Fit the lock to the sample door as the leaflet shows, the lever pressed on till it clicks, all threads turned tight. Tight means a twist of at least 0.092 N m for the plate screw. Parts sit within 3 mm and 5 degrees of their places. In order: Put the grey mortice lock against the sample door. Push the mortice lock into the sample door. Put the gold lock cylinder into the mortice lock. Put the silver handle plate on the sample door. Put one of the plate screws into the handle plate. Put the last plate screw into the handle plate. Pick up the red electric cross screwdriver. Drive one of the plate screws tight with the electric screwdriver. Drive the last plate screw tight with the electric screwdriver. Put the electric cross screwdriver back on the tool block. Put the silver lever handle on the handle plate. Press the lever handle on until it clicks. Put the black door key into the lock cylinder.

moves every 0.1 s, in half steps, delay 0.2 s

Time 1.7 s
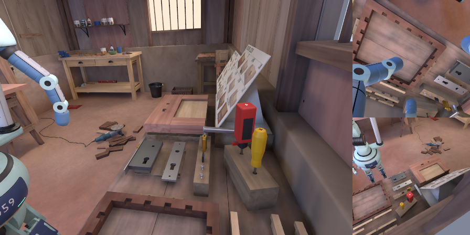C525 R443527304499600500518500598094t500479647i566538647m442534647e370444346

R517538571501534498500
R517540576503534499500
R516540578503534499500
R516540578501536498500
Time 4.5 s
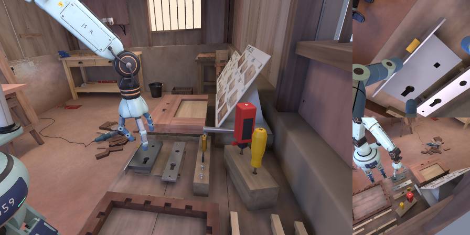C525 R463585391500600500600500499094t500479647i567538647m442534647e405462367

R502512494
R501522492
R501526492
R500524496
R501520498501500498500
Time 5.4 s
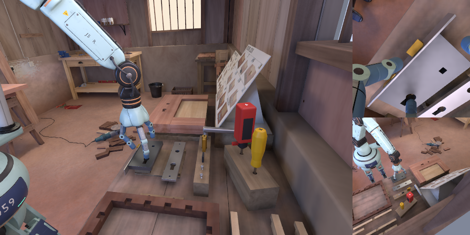C525 R463592390501600500600499499094t500479647i567538647m442534647e408465368

R500512500
R500512500
R500512500
R500508500
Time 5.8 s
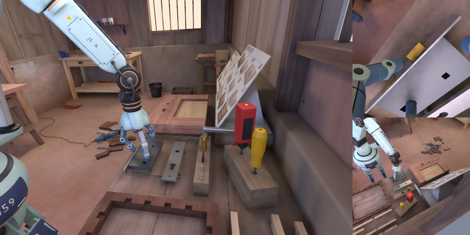C525 R463594389500600500600500499094t500479647i567538647m442533647e410466368

Rm500500499
Rm499501499
hold
Rt500506500i496498500m504498500
hold
Rt500506500m505498500
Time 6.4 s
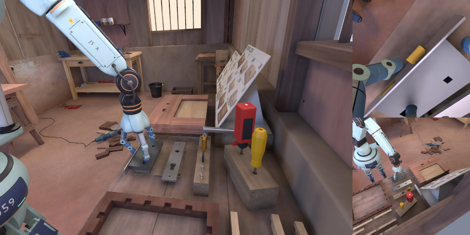C525 R463596389501600500600499499094t500479647i567538647m442533647e411467369

Rt500506499i497498499m501500500
Rt500506499i497498499
Rt500501499i496498499
Rt500504498i494497502m508495501
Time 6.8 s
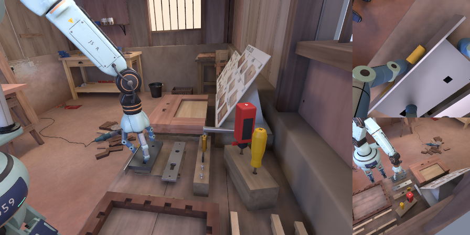C525 R463596389500600500600500499083t500486647i562535647m445532646e411467369

Rt500512494i482490503m520487500
Rt500520489i470484502m531481497
Rt500521488i467482500m533481496
Ri468483500
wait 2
R500484500
R497472501
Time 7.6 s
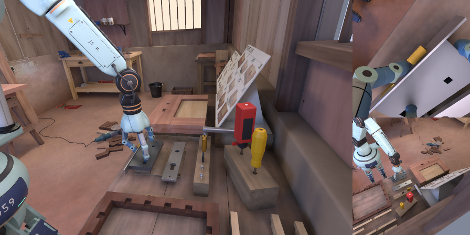C525 R463596390501600500600499499078t500488646i559533647m447531647e411467369

R478470511
R455472521
R433480531499500497500
R418490538
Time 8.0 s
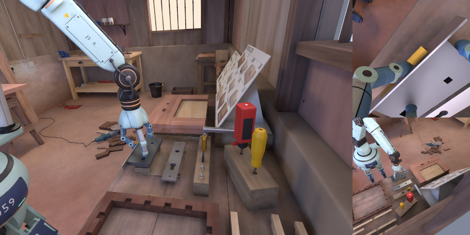C525 R462593390500600500600500499078t500489646i559534647m447531647e407464368

R411496544501500498500
R416496553501500498500t500518489m532482496
R436496569499498497500
R461498588
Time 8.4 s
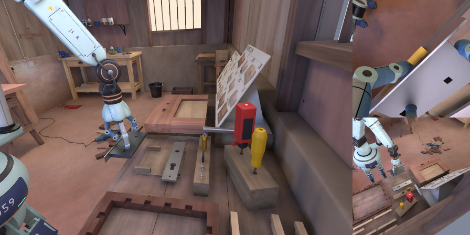C525 R444590399502600500600498499078t500489646i559534647m447531647e398458371

R489500597500500500500
R509500601
R517500602
R518502600
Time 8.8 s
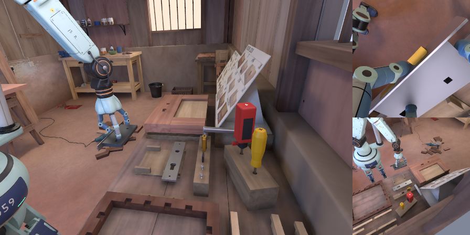C525 R435590417504600499600496500078t500489645i559534647m447531647e395459379

R518502600
R518500600
R518500600t500517490i469483500m532483496
R519500598
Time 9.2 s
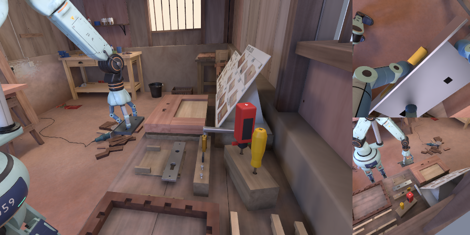C525 R439591436503600499600497500078t500489645i559534647m447531647e398466392

R518500594
R518500585
R518500572
R520500564
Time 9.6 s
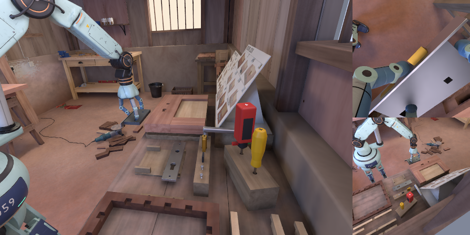C525 R443591458503600499600497500078t500489645i559534647m447531647e401477404

R519500555
R516500545
R514500536
R509498525t499517491i469484500
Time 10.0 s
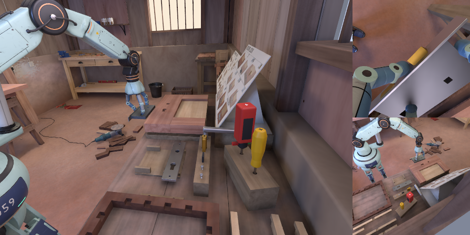C525 R447592474503600499600497500078t500489645i559534647m447531647e402488412

R506498513
hold
hold
hold
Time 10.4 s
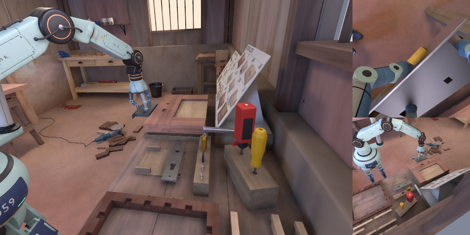C525 R450592481503600499600497500078t500489646i559534647m447531647e403493416

R506498490501494498500
R514498482501488496500
R515496484501490496500
R514496493t499516491
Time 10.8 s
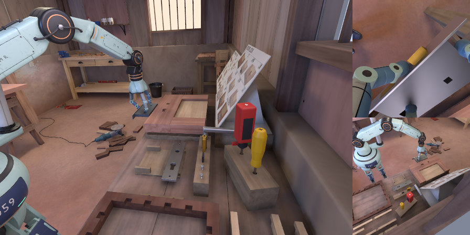C525 R450592481504600500600496500078t500489646i559534647m447531647e403493415

R512496496
R512498498
R508496497
R504498495
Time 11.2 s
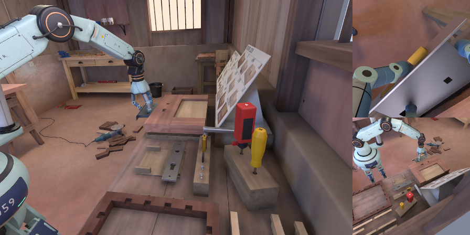C525 R454592478505600501600495506078t500488646i559534647m447530647e405492414

R502498494
hold
R503496497500502500500
R505496498500504500500t499516492i469485500m532483496
